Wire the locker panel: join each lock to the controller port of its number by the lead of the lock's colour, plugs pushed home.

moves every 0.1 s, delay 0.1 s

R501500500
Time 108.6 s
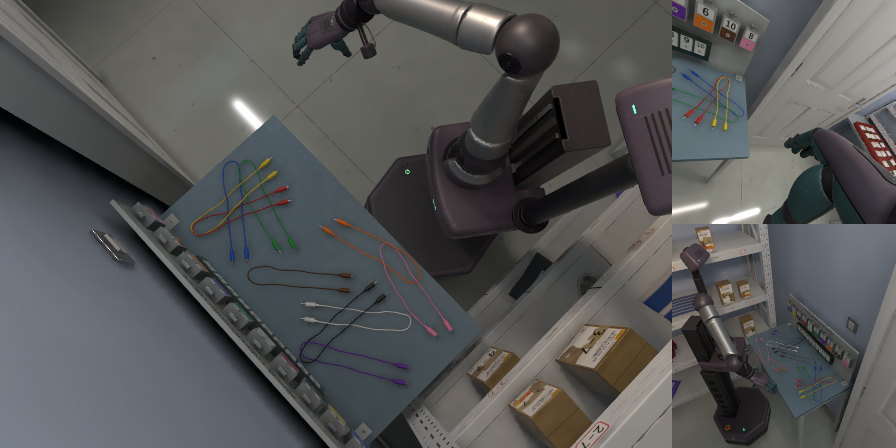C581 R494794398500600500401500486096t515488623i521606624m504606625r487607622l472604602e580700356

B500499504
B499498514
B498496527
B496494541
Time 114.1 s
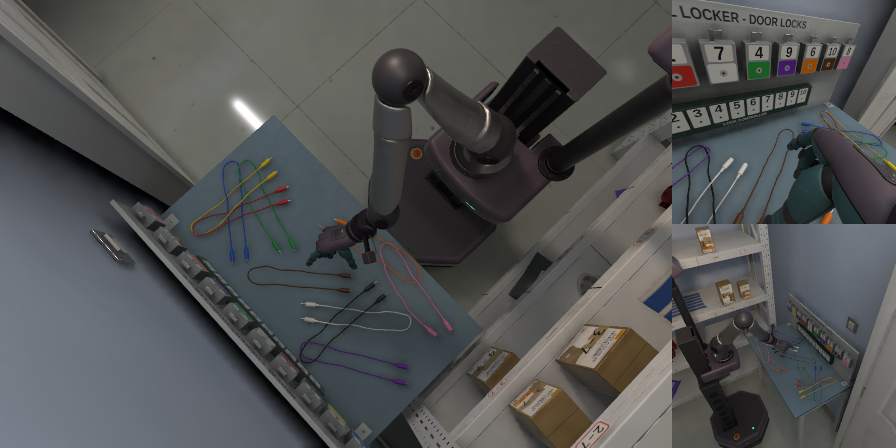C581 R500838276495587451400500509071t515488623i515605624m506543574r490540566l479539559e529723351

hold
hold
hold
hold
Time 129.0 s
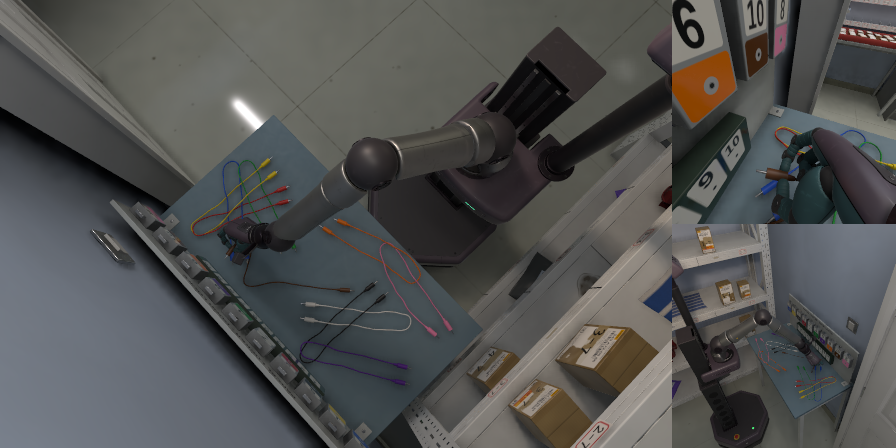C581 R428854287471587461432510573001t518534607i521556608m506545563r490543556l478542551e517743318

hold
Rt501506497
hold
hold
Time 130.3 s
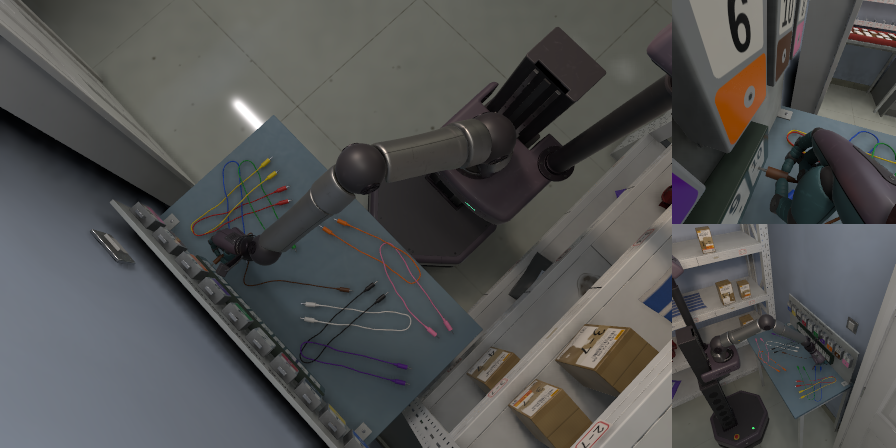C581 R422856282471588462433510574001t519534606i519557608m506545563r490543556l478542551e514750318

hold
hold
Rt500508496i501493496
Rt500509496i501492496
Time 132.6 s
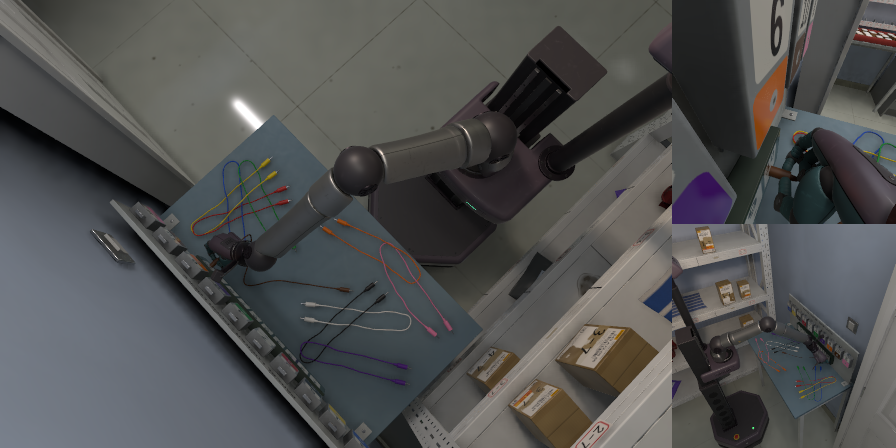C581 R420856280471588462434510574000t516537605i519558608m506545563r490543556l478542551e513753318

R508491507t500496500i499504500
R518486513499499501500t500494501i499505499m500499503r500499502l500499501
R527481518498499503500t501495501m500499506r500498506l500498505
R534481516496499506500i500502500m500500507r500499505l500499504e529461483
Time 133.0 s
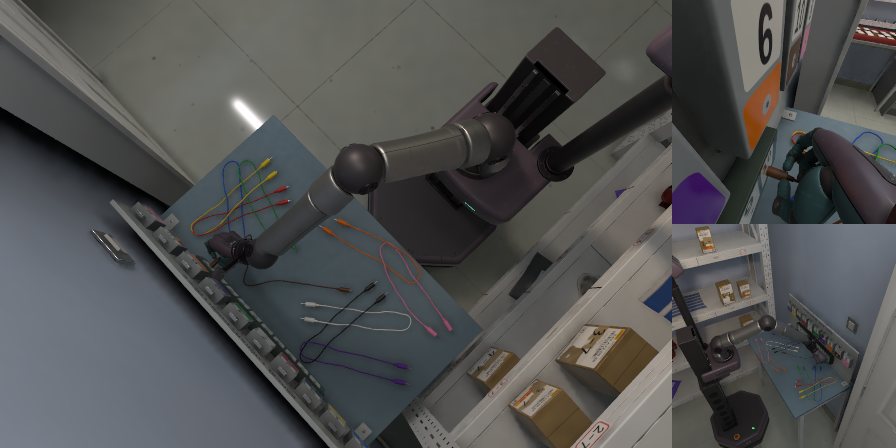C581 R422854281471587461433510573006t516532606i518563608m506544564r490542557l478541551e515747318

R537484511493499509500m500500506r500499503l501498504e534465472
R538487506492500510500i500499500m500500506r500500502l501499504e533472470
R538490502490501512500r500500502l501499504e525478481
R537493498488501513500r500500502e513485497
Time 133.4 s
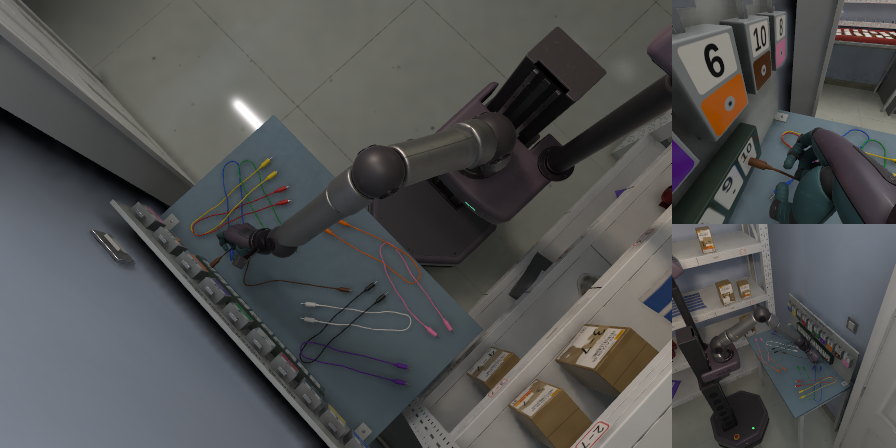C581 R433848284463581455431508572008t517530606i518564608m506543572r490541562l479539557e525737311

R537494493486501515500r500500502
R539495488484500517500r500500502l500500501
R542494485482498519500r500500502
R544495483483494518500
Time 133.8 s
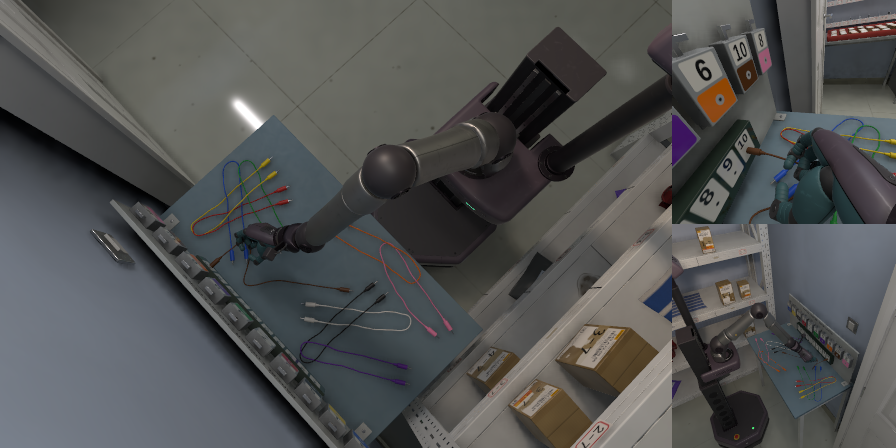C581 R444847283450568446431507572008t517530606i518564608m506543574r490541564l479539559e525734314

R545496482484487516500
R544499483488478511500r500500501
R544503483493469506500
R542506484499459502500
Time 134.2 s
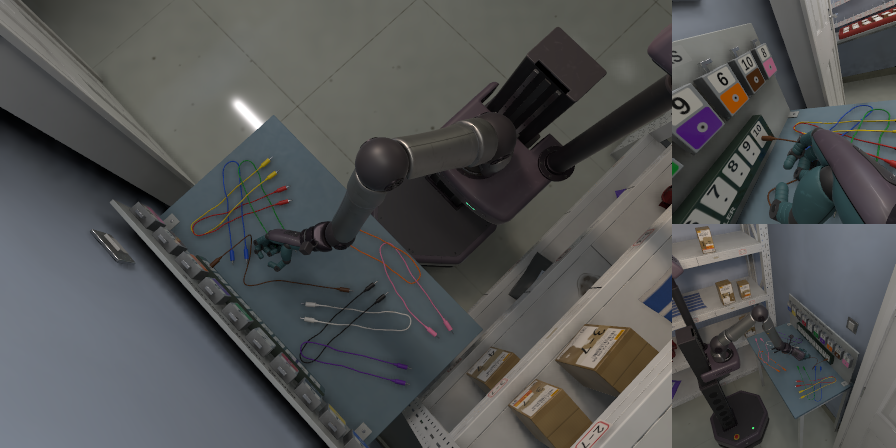C581 R457845277450551430421505561008t517530606i518564608m506543574r490541566l479539560e521737319

R541509485505451499500
R538511487511446499500
R534512489515444499500
R531513491517444502500e494500530
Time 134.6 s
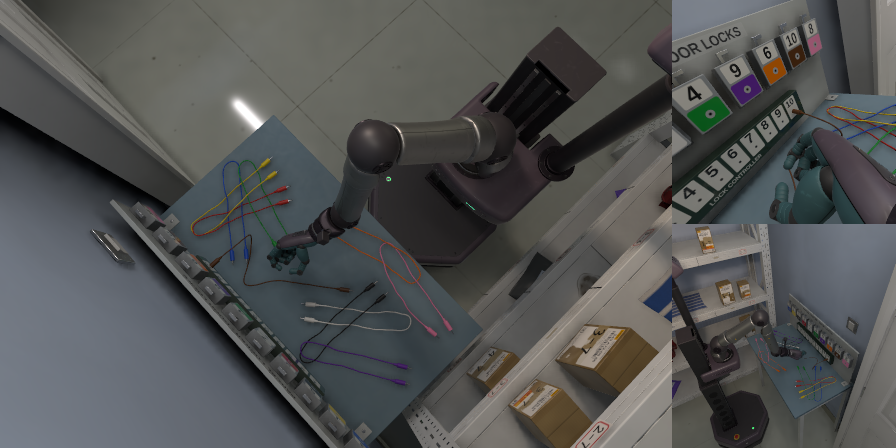C581 R471848271489554417401504516008t517530606i518564608m506543574r490541566l479539560e518737330

R529513492519444505500e498501509
R528514492519443508500e500503491
R528515491519442511500
R530516490517441513500
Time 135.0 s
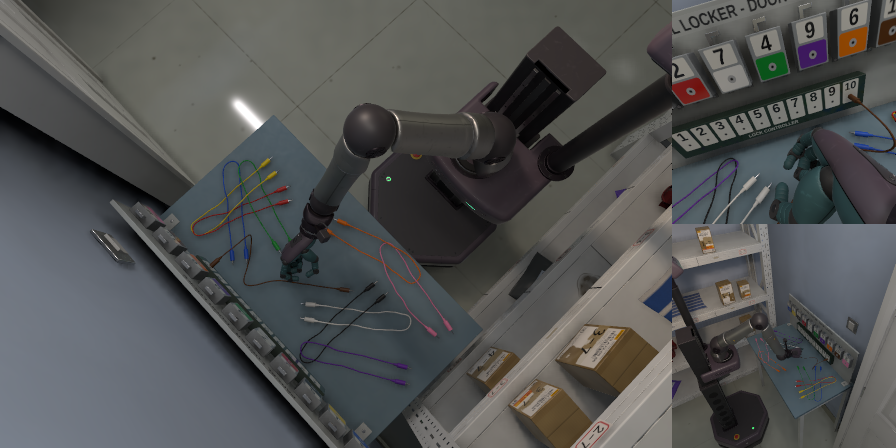C581 R482852267532568434409501458008t517530606i518564608m506543574r490541566l479539560e518737330

R533516489515441515500
R536518488511442515500
R538521486507445513500
R534525488504454509500
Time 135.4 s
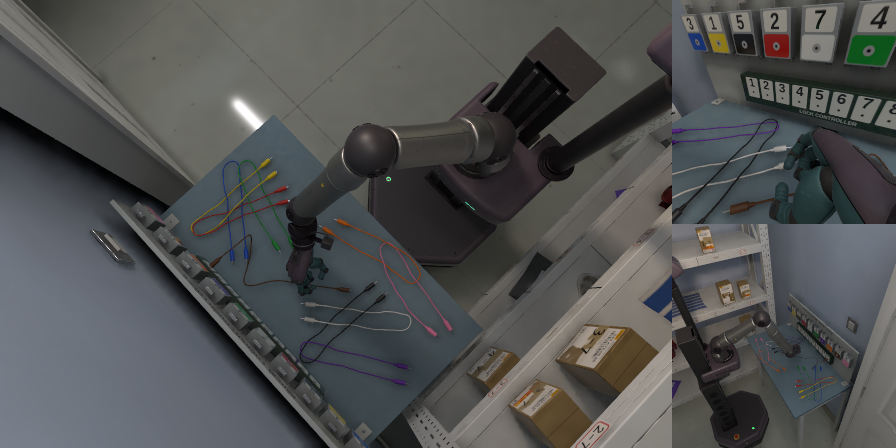C581 R493858265550582472451500413008t517530606i518564608m506543574r490541566l479539560e518741319

R527529491501468505500
R517526495500481502500
hold
hold
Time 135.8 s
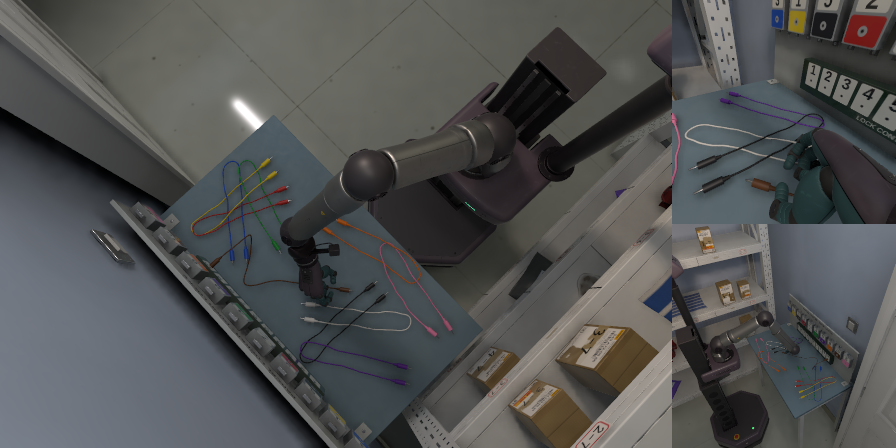C581 R501866262551586491484500401008t517530606i518564608m506543574r490541566l479539560e517749313

hold
hold
hold
R506508500
R512515499
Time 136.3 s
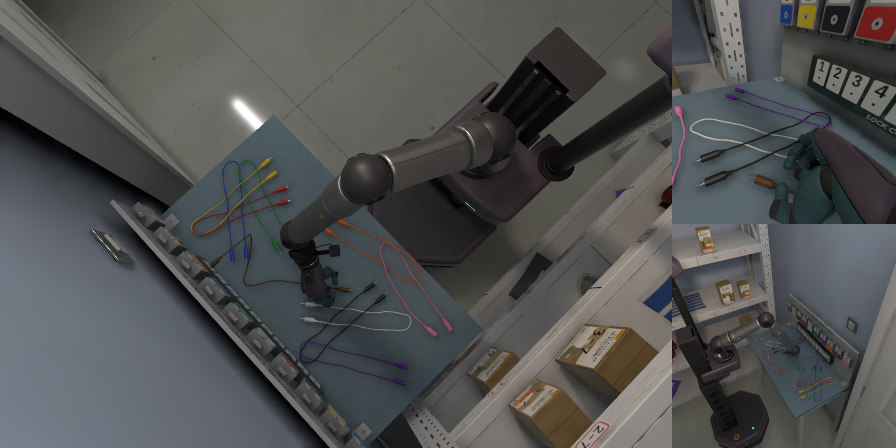C581 R501868262551586492485500401008t517530606i518564608m506543574r490541566l479539560e516750312

R516521499e494512500
R515520499
R511514499
R506508500
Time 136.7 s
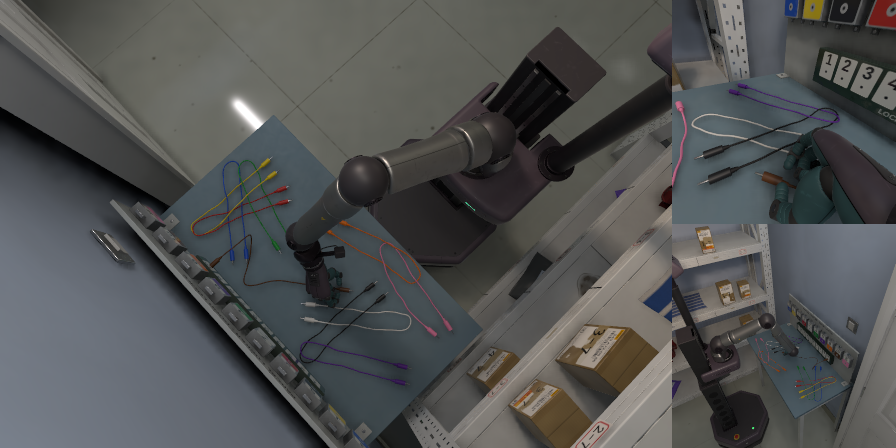C581 R505873262551585492485500401008t517530606i518564608m506543574r490541566l479539560e515753312

hold
hold
hold
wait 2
R501501501
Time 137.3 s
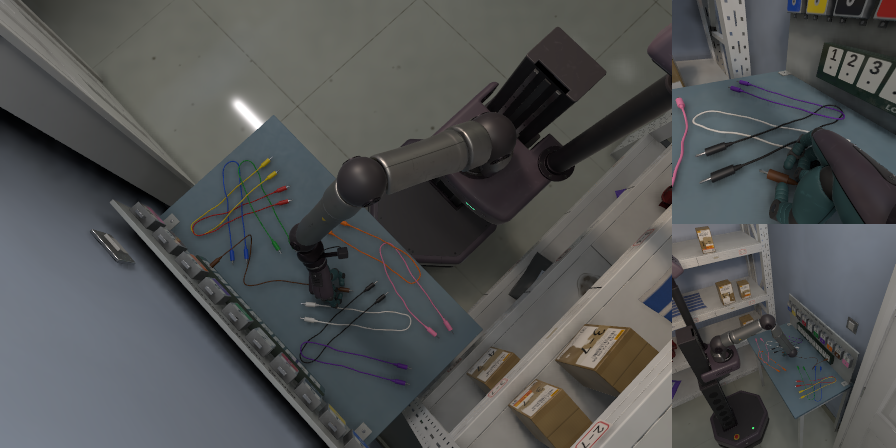C581 R506875262551586492485500401008t517530606i518564608m506543574r490541566l479539560e514754312

R501503501
R501505501
R500506500
R500506500
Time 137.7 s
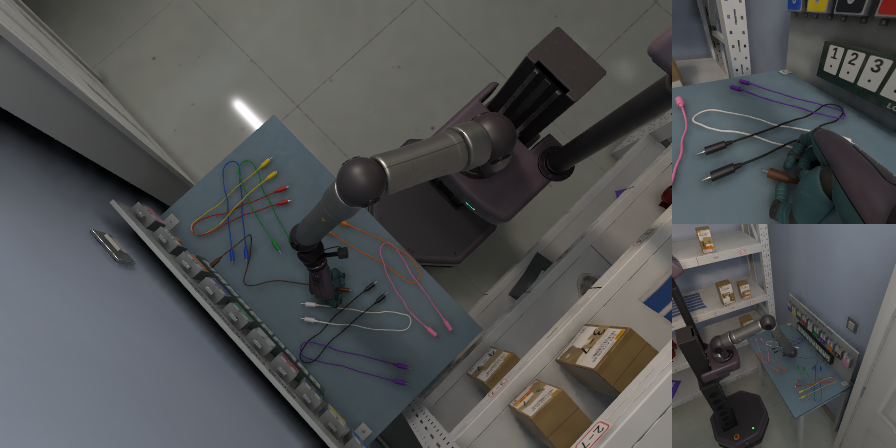C581 R506876262551586492485500401008t517530606i518564608m506543574r490541566l479539560e514755312

hold
R501499501
R501499501
hold
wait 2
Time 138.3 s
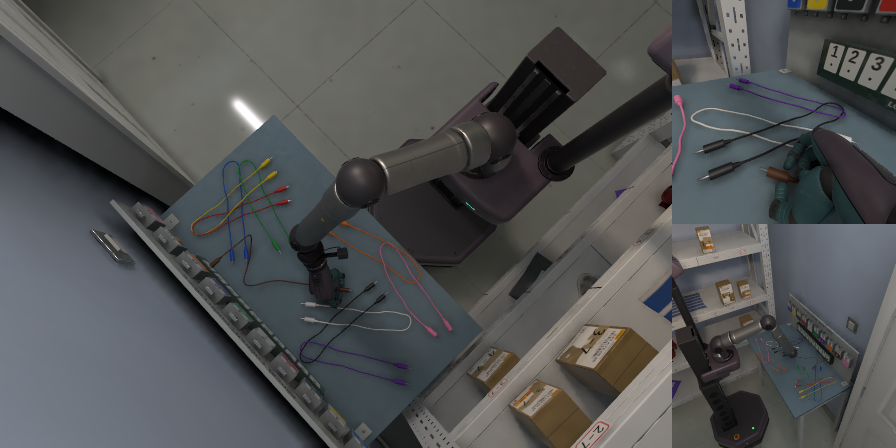C581 R506877262551586492485500401008t517530606i518564608m506543574r490541566l479539560e514755312

hold
R501500501t500502500i500497500
Rt501505500i501495500
Rt500505500
Ri501495500
Rt500498500i500499500
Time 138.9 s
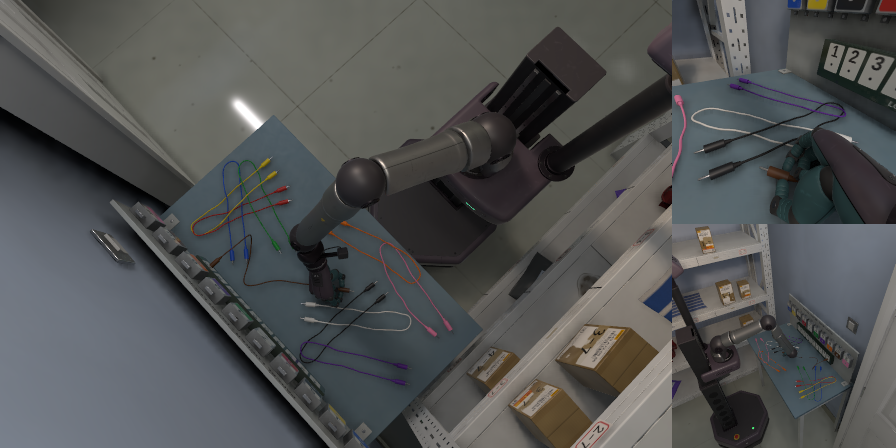C581 R506877262551586492485500401002t518534607i519559608m506544574r490541566l479539560e514755312

R500498501500501501500t500502498i500495497m500500499r500500499l500500499
R497488503500504500500t501508496i502490495m500500497r500500497l501500497
R491475506500509500500t501510495i502489494
R478463513500523497500t501506497i501494497m500500497r500500497
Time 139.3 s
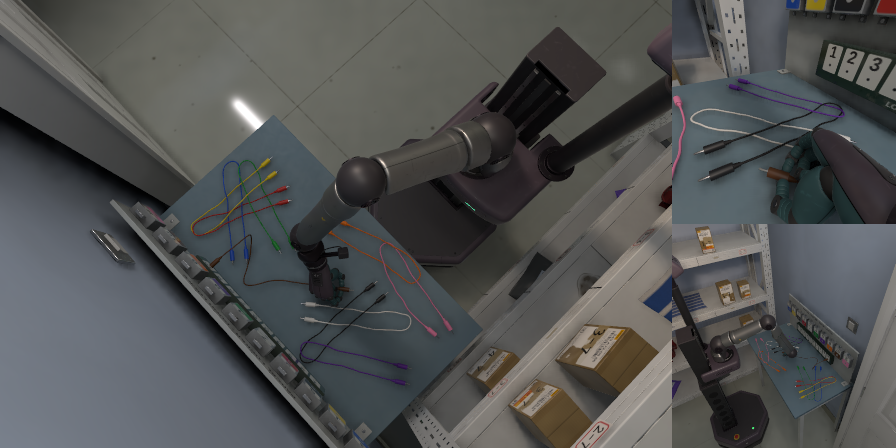C581 R505874262551586491482500402001t518534606i519557607m506544571r490541564l479539557e515753313

R466458521499537493500t500505498i500495498m500500497r500500497l501500497
R460460525496549488500m500500497
R461465526492555486500m500500497r500500497e501473549
R465469524488558485500m500500497r499500497l500500498
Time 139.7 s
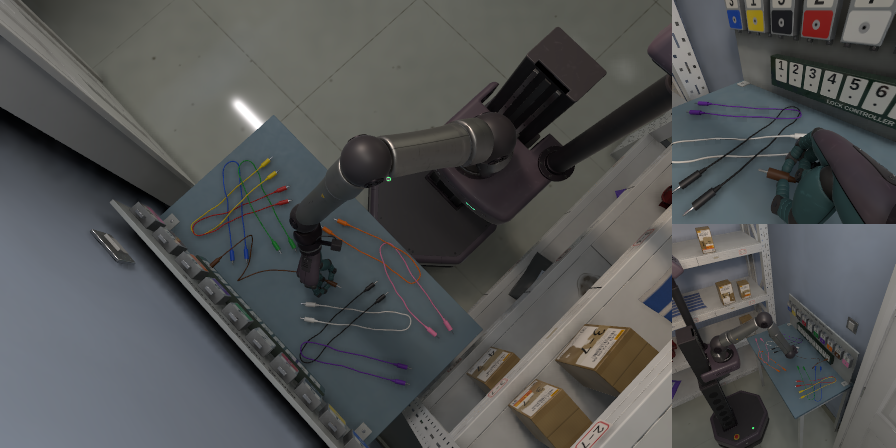C581 R494862267549580465441501419001t517534606i518557608m506544568r491540560l480539555e516742324

R468471523485559486500
R470473522483559488500t501506497i501494497m500500497r500501497l500501498
R472474521481559490500r500501498
R472475520480559493500t501507497i501493496m500501498l500501499e505492502
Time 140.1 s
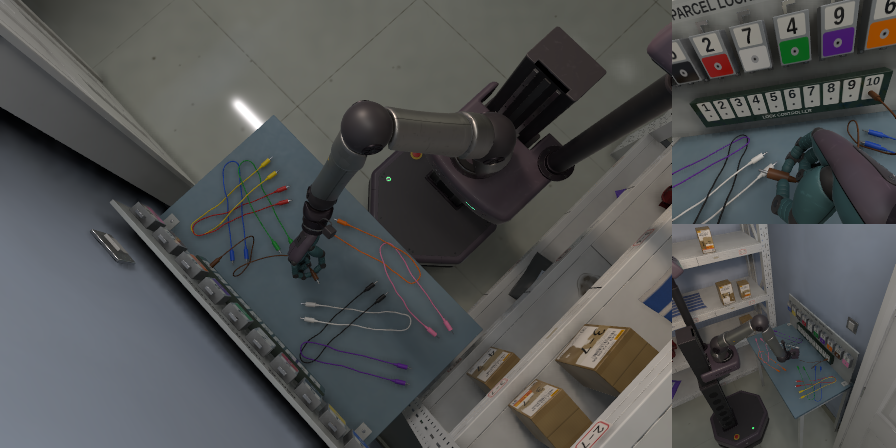C581 R484852272525565428405502468001t517534606i518557608m506544564r490541557l479540552e517737336

R471475521480560497500t502508496i502492495r499501499l500501499
R470475521480560501500t502509496i502491495m500501499
R469474522481561504500t502510494i502490494r500501499l500501499
R465473524484561506500t501512494i502489494r500502499
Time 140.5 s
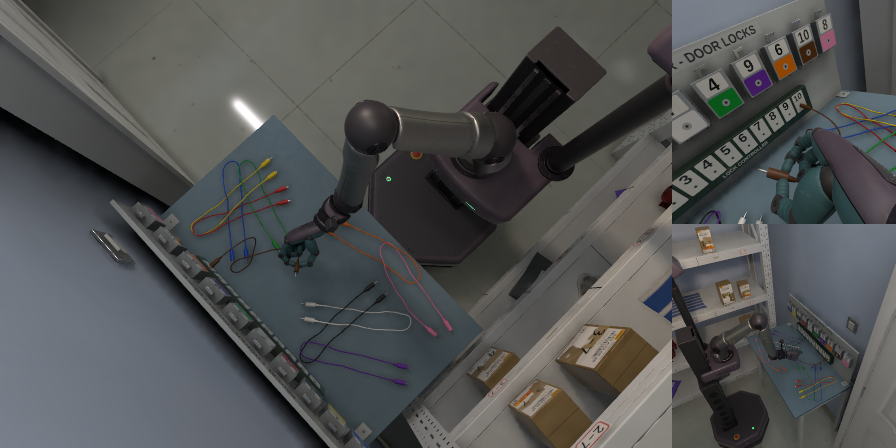C581 R472844277475546415405504530001t518534606i519557607m506545563r490542556l478541551e518736332

R460471526487560506500l500501500
R455471528493552503500
R451472528499541498500
R448476529506524490500
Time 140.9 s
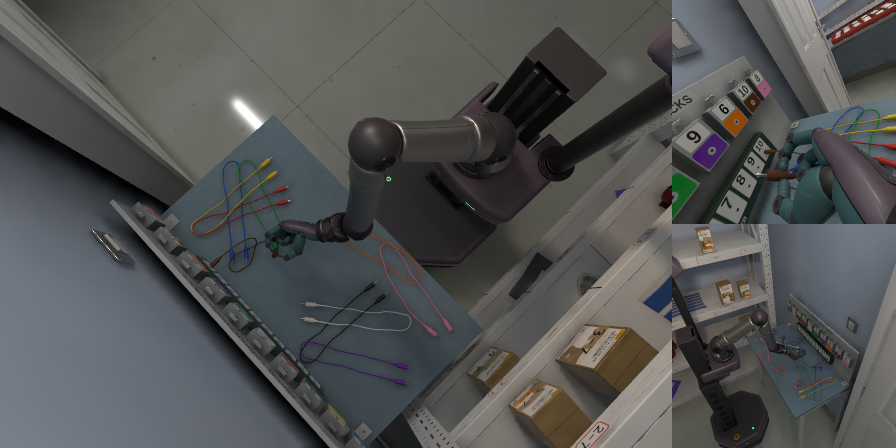C581 R457835286431538439436506576000t516535606i525555607m506545563r490543556l478542551e521735325

R445479529511509482500t504512494
R443482530516494476500
R445484530519485472500t505512493
R454486524517483476500
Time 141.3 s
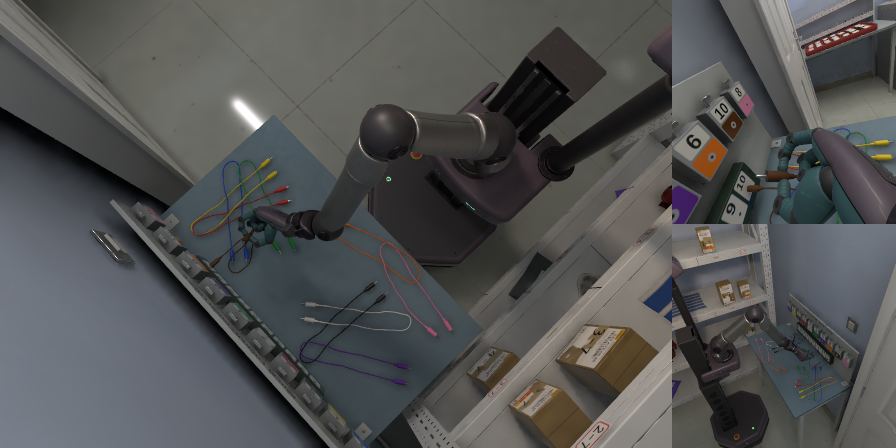C581 R440831296439561449440507580000t516535606i525555607m506545563r490543556l478542551e526726331

R464487518513486481500t505512493i496490493e513490487
R472489512510489486500e508497482
R475490509509491489500t505510494i496491494e501501489
R475490508509492491500t505506497i494495497m500500499r500500499l500500499e492506508
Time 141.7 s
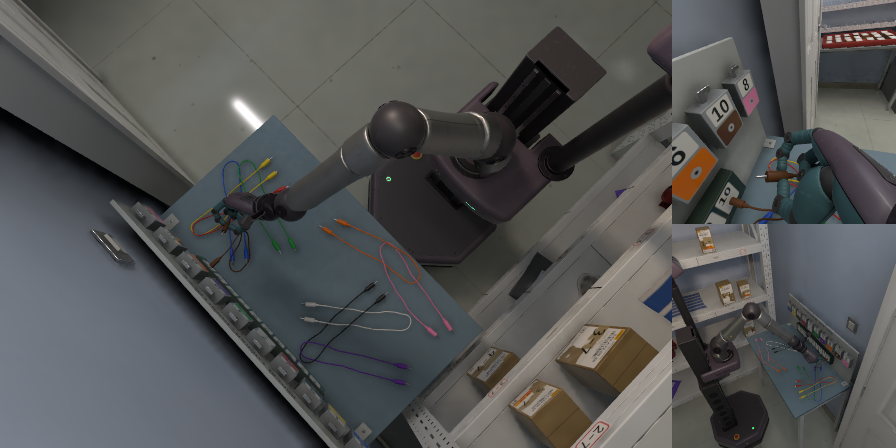C581 R430829301459577451432509572000t517535606i526555607m506545563r490543556l478542551e529724328

R465490507509496490500t504505497i494496497e477517530
R453490505509500489500i496496497e466530538
R452493498507503490500i499495497
R458497490504503493500l501500501
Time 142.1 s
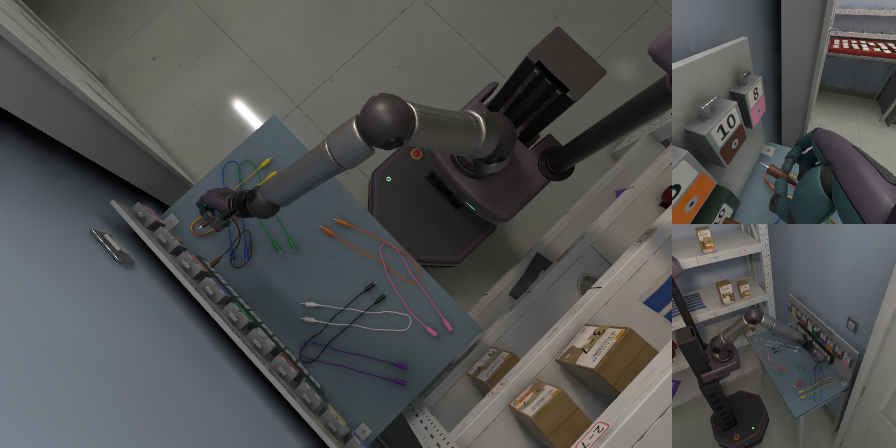C581 R417826303468585458431509572001t520534606i518557608m506545562r490543555l478542550e521731336

R473499488502502496500t500505498i501496498
hold
R495499496
hold
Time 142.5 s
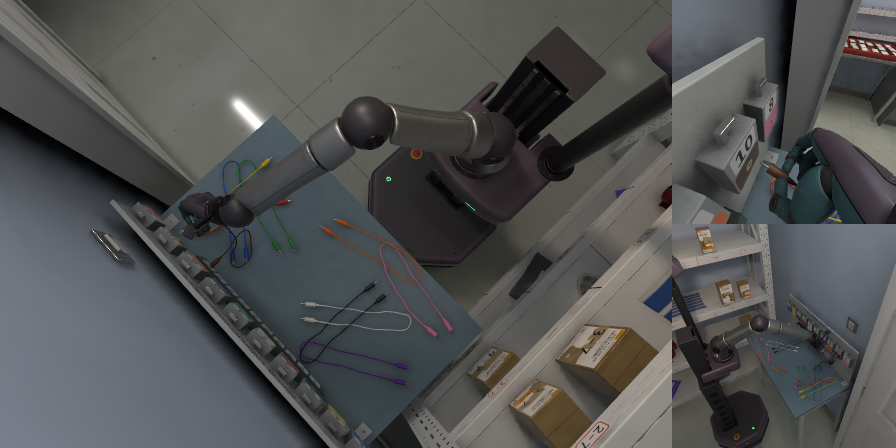C581 R410826300470587460433511573001t520534606i519557608m506545562r490543555l478542551e516738337

hold
hold
R500499500503496497500
R499499499507492493500
R498499498510489490500
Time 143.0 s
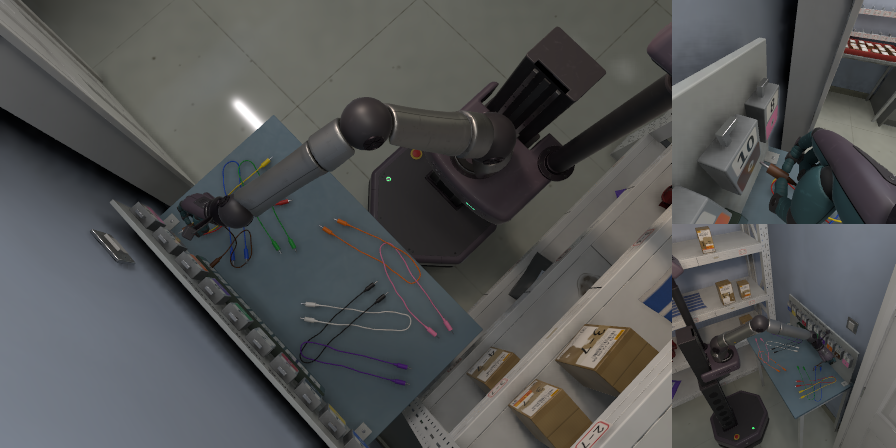C581 R410826300472588461432510572001t520534606i519557608m506545562r490543555l478542551e515739337

R498499497511488490500
R497499497508490492500
R497498496
R496499496
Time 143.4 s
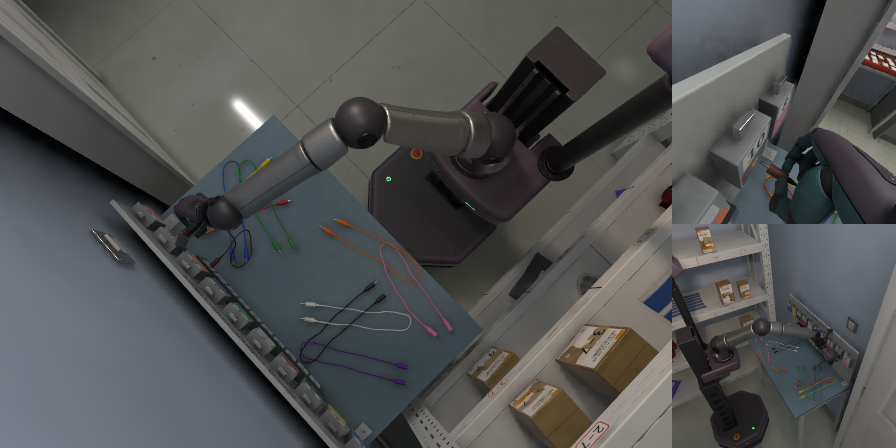C581 R409826299485593468425510565001t520534606i519557608m506545562r490543555l478542551e513744338

R496499495
R496499494t499505498i501495498m500500501
R496499494
hold
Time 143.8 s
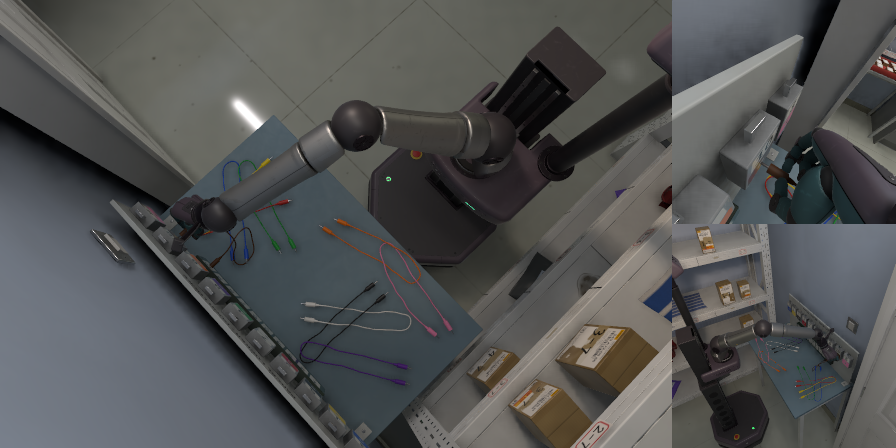C581 R408826298487594468424511564001t519534606i519557608m506545562r490543555l478542551e511746337

Rt501506497i501493496
Rt501507497i501492496
Rt501508496i501491495
Rt502509495i502490494
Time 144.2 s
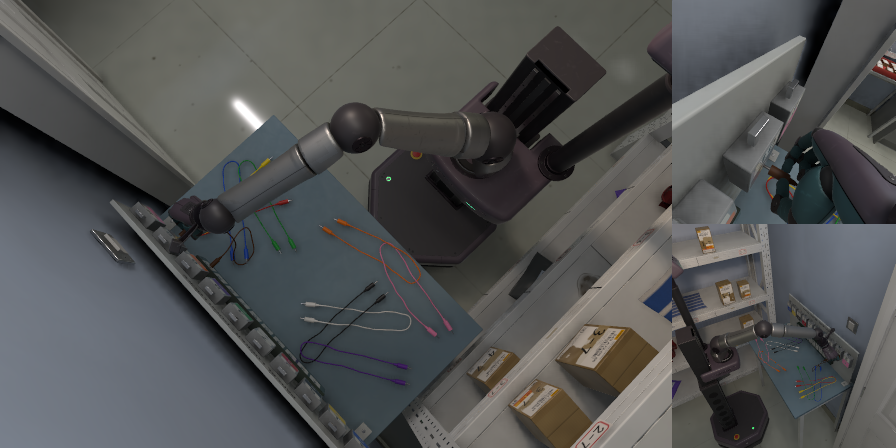C581 R407826297487594468424511564001t518535606i519557608m506545563r490543555l478542551e511746337

Rt502511495
Rt502514492i503486491r500500501
Rt503523485i504478483m500500501l500500501
R500498497t504527480i506475478
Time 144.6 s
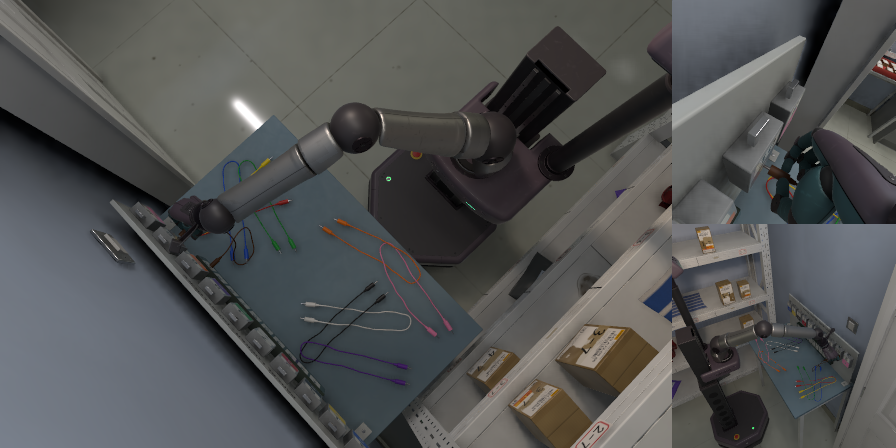C581 R407826297487594468424511564001t518535606i519557608m506545563r490543556l478542551e511747337

R499498495t505528480i507473478
R498497493i507473477m500500499
R496497491l500500499
R495497490r500500499
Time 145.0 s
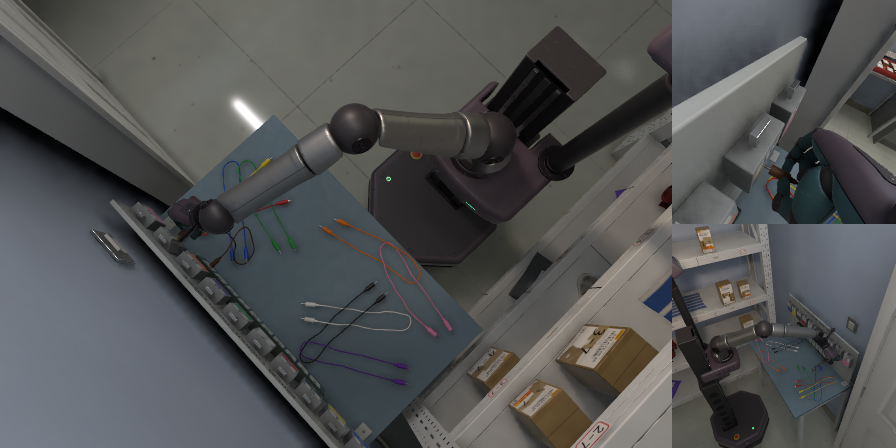C581 R407826297487594469424511564000t517536606i518557608m506545563r490543556l478542552e511748336

R495497489
R494497488
R494497488
hold
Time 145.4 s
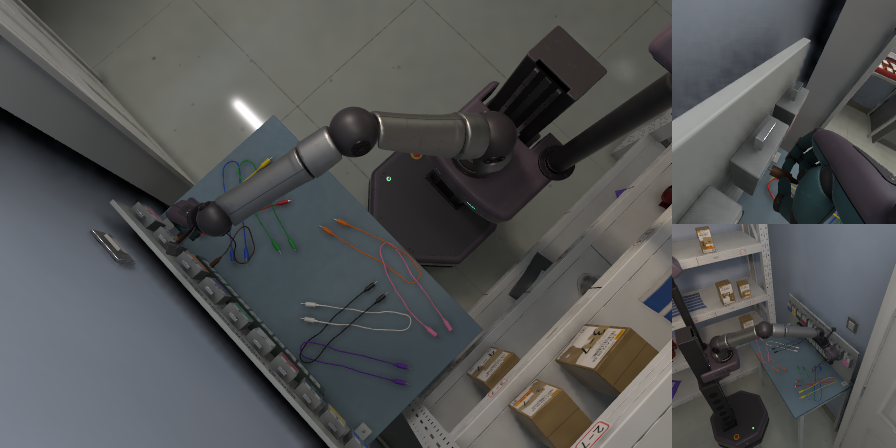C581 R406826296487594469424511565000t516537606i518557608m506545563r490543556l478542551e510750335

R496497491
hold
hold
hold
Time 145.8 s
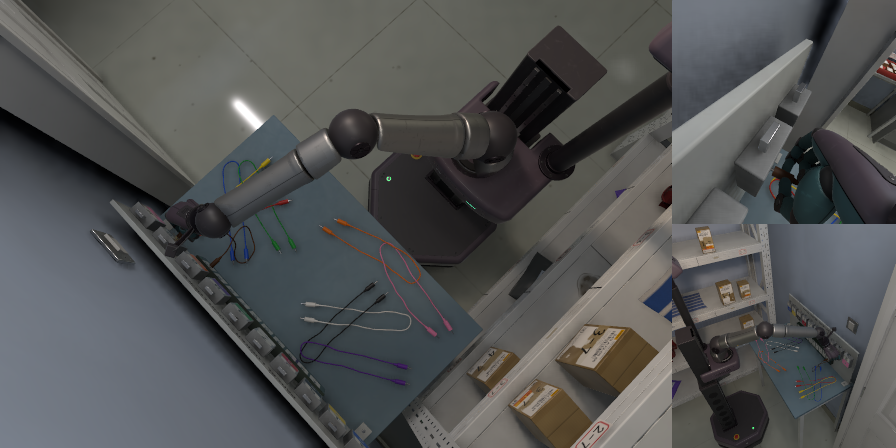C581 R405826295487594469424511565000t516537606i518557608m506545563r490543556l478542551e510750335

hold
hold
hold
hold
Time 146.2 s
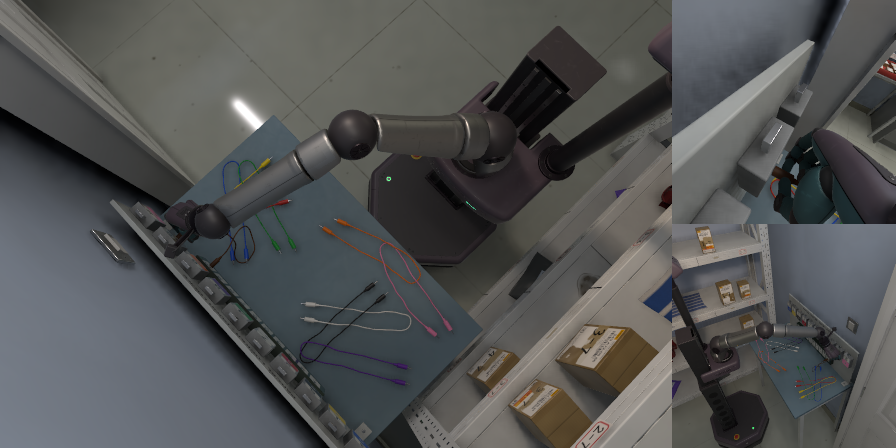C581 R405826295487594469425511565000t516537606i518558608m506545563r490543556l478542551e510750335

hold
R502498498497503504500t503515491i504484490
R506499502493507507500t500501500i500499500
R509500506491510508500t500498500i500502500
R512501509491511508500t500495501i500504500
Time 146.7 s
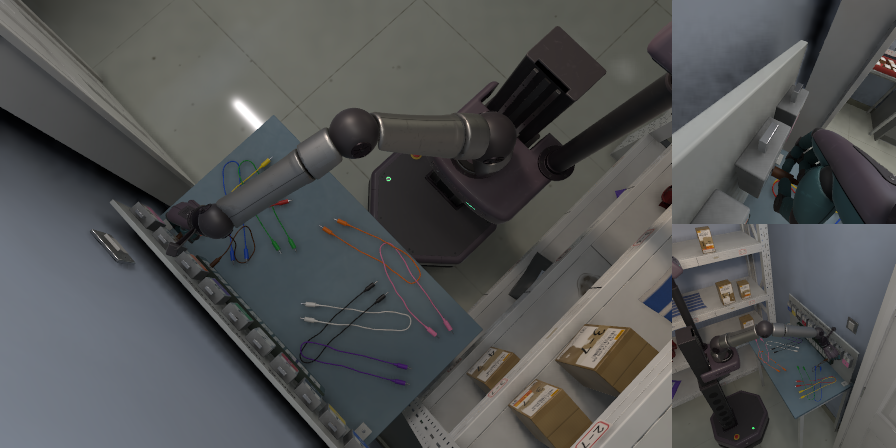C581 R405826295480592465428510568001t516536606i518559609m506545563r490543556l478542551e511746335

R513503512492511508500t500494500i499505499m500499503r500499502l500499501
R513501513492510508500t501494500m500499507r500497503l501497503
R510500509494507506500t502498500i500502499m500498507r500498506l501499504
Rt501501500m500500506r500499504l501499503
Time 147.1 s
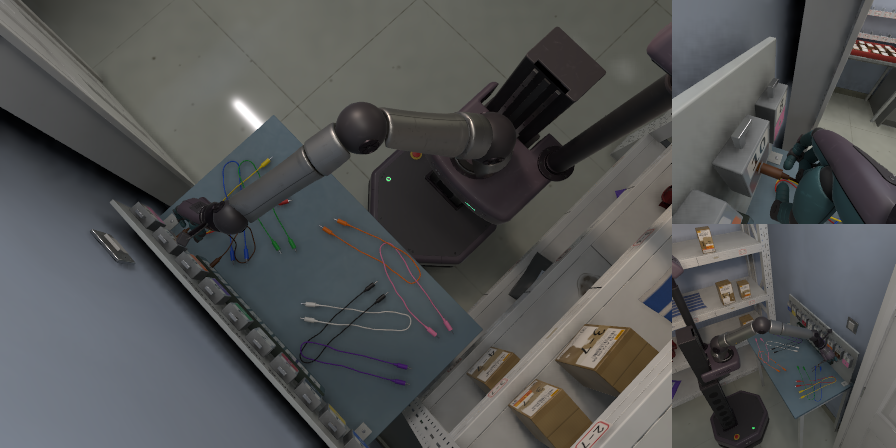C581 R408826298469586460434511575009t517529606i518564608m506543569r490541559l478539553e515740335

Rm500500505l501500506
Rt500501500i500499500r500500502
Rr500500502
R501499501m500500501r500500502
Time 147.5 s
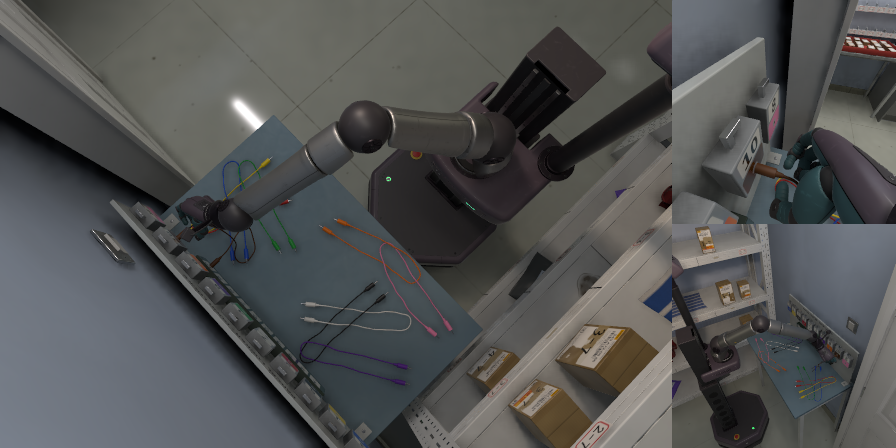C581 R409827298467585460435511576007t517531606i518563608m506543573r490541563l479539559e515739335

Rt500504500i500495500r500500503
hold
R501499500500500501500t500504500i500495500
Ri500495500
Rt500502500i500495500
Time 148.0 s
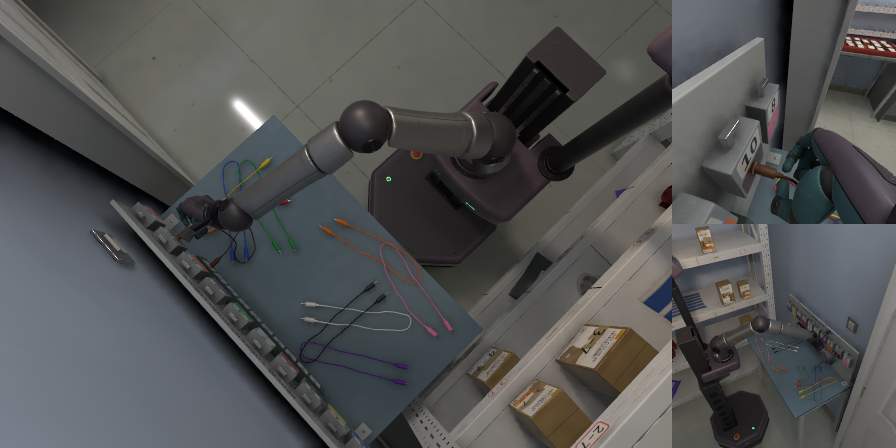C581 R409827298467585460435511576001t517535606i518558608m507543574r490541565l479539559e516739335

R499499498i501495500
R498498496t500498500i500499500
R496498494t501504498i501495497m500500499r500500499l500500499
R496498493t502509495i502490494m500500497r500500497l500500497
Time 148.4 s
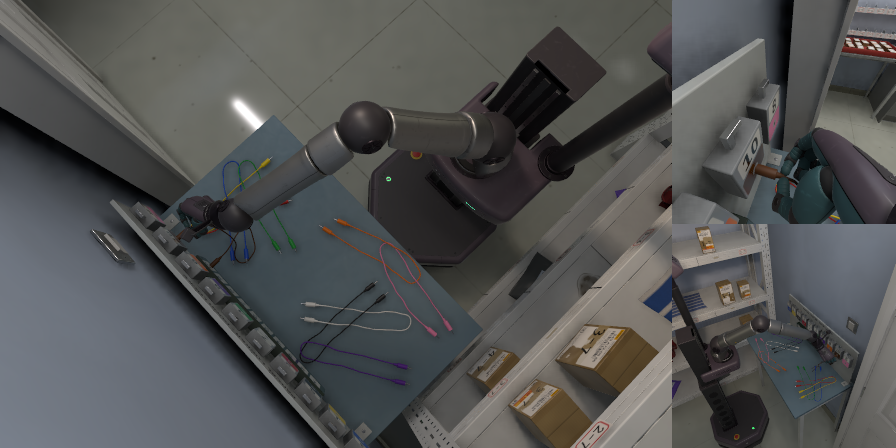C581 R408826298467585460435510576000t517535606i519554608m507543574r490541566l479539559e515740335

R495498492t502512493i503488492
R495497490m500500497r500500497
R495497490m500500497r500500497l501501498
Rm500500497l501501498
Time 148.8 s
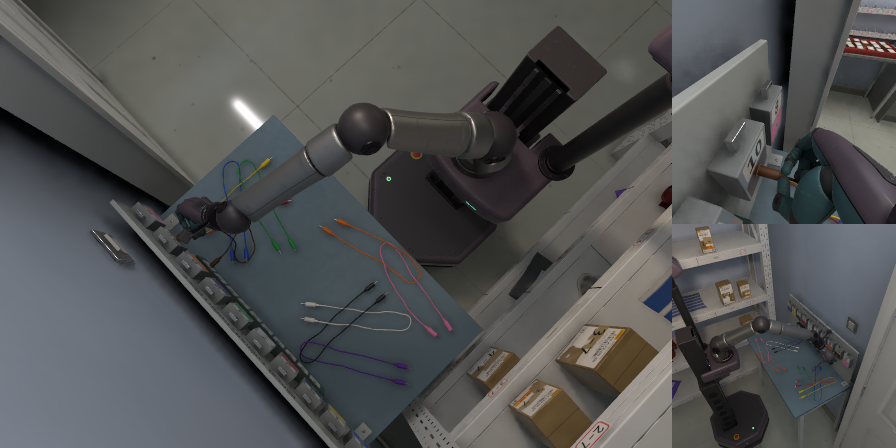C581 R407826298467586460436510576000t517537605i519553607m507543570r490540562l479540556e514741334

Rm500500497r500500497l501501498
Rm500500497l500500498
Rm500500497r500501497l500500498
hold
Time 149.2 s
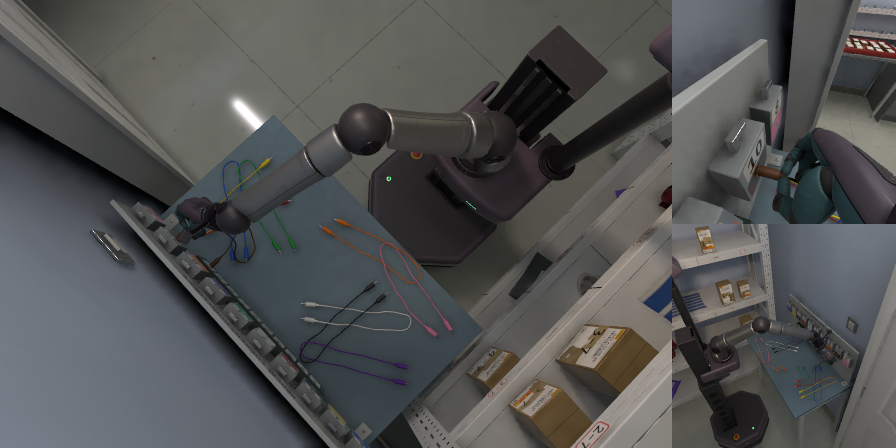C581 R407826298467586460436510576000t517537605i519553607m507543566r490540559l479540554e514741334

Rt502514493i503487492m500501498l500501498
R495497489t503519489i504482488m500501498r499501499
R493497487t503520488i504481487r499501499
Rm500501499
Rt504520487r500501499
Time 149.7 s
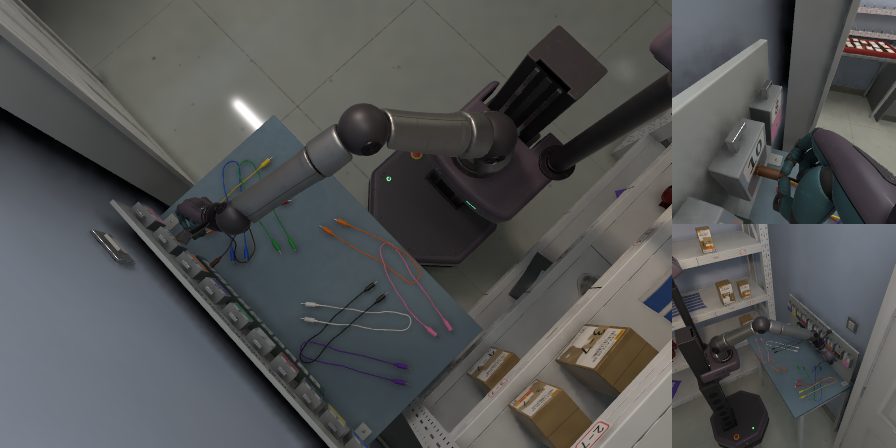C581 R407826298467586461436510576000t517537606i519553607m507545563r490542557l478541551e514742334

hold
hold
R491496485
R490496483
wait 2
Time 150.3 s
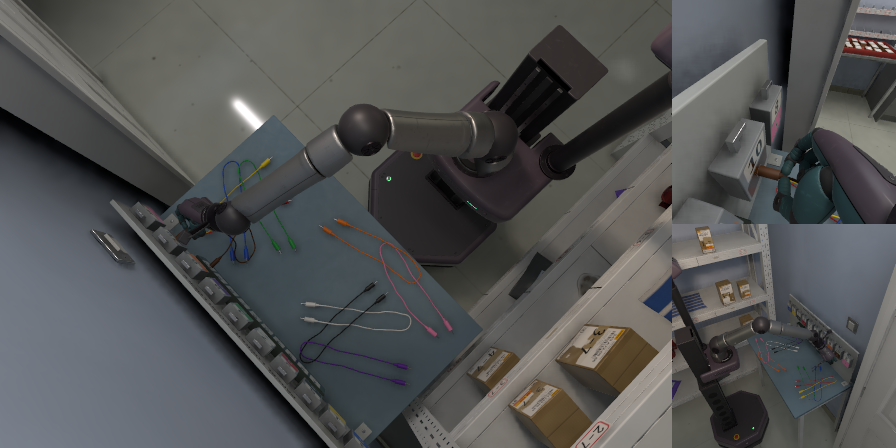C581 R407826297467586461437510577000t517537605i519553607m507545563r490543556l478541551e514742334

hold
hold
R488496481
R487496480
R488494479
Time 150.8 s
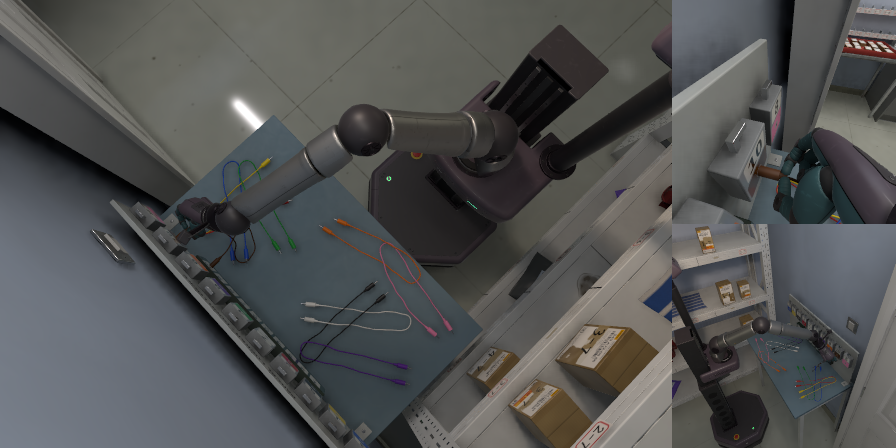C581 R407827298467586461437510577000t516537605i519553606m507545563r490543556l478541551e514743333

R488494479
hold
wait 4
R492495484
R496496489e503496497
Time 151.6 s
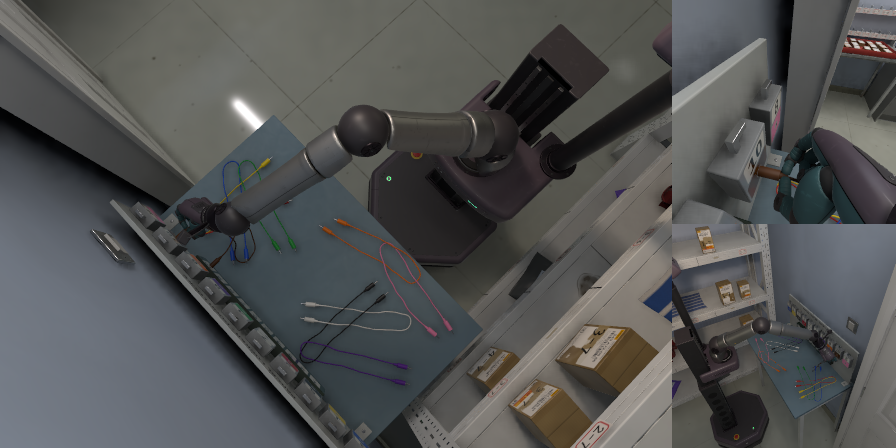C581 R407827298466586461437510577000t516538605i519553606m507545563r490543556l478541551e513743333

R500496494
R503497498
R504498498
R503498498
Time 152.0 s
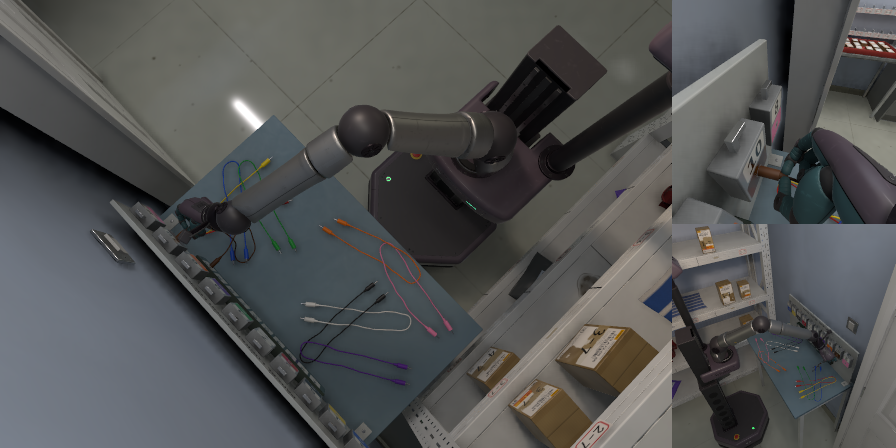C581 R407827298466585460436510576000t516538606i519553607m507545563r490543556l478541551e515740333

hold
hold
hold
R503498500
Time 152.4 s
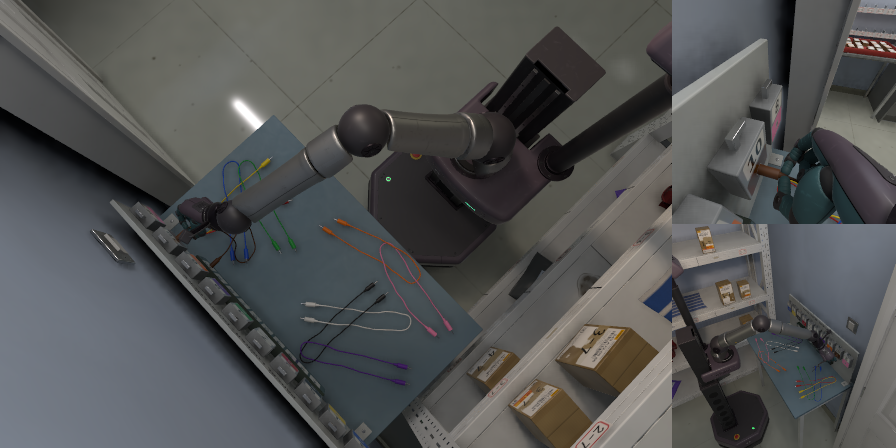C581 R408827297467585460436510576000t517538606i519553607m507545563r490543556l478541551e515740334

R505498502t503520487i504480486
hold
hold
hold
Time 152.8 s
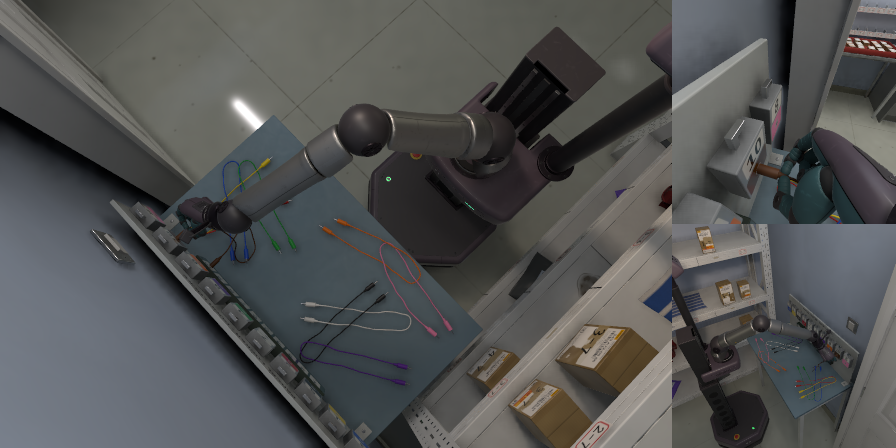C581 R408827297467585460435511576000t517538606i519553608m507545563r490543556l478541551e516739334

Rt503521486
Ri504479484
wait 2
R503498501t502515490i503486489m500499502r500499502l500500501
R502498501t501502498i500500496m500500506r500499504l501498505
R503495502t500493500i499510499m499499510r500499506
R507491505t500491501i499511500r500499504l501498506
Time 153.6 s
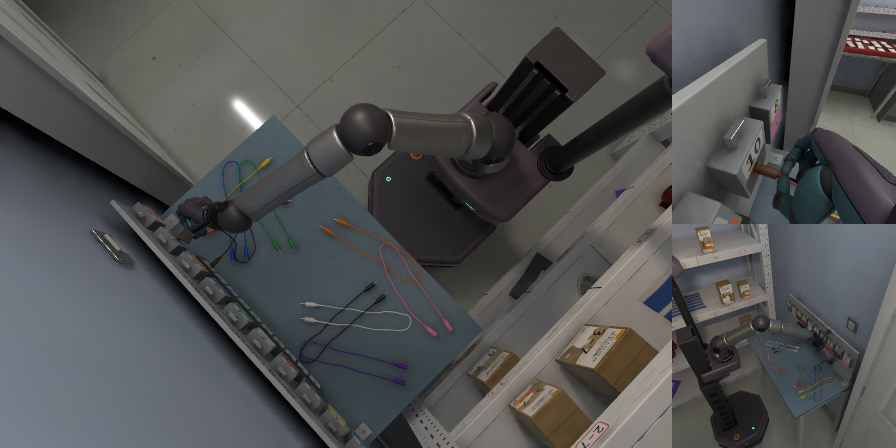C581 R408826297467585460435511575000t518538606i519554607m507544567r490542559l479540554e516739334

R516486511500498500500t499491502i498510501
R527484515501494500500t499496500i499504501m500500502r500500502l500500503
R540488513502486499500t500500499i499500500r500500502
R550494507503479499500i500499500r500500502
